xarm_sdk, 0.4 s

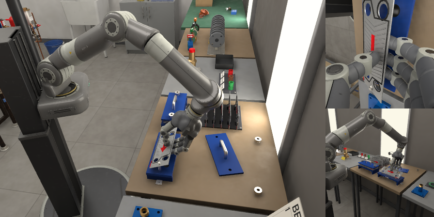R 479 -347 943, -46 19 -87, 80 -33 -50, 1, tips 0 -12 175, 30 13 179, 0 13 179, -30 12 178. Base. Camera 329 -1085 1647, 14 81 -58, 98 -21 -5
arm.set_servo_cartesian([478.7, -346.8, 942.7, -150.0, 0.0, 67.4])
arm.set_gripper_position(8)
arm.move_thumb(0.0, -12.0, 174.9)
arm.move_index(30.3, 13.4, 178.8)
arm.move_middle(0.0, 12.8, 178.6)
arm.move_ring(-30.3, 12.3, 178.2)
base.move(0.0, 0.0, 0.0)

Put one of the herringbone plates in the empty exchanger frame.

arm.set_servo_cartesian([477.9, -345.8, 937.3, -150.2, 0.0, 67.5])
arm.set_gripper_position(0)
arm.move_thumb(0.0, -6.1, 172.7)
arm.move_index(30.3, 8.5, 177.0)
arm.move_middle(0.0, 8.4, 177.0)
arm.move_ring(-30.3, 8.4, 176.7)
base.move(-0.1, 0.0, 0.0)
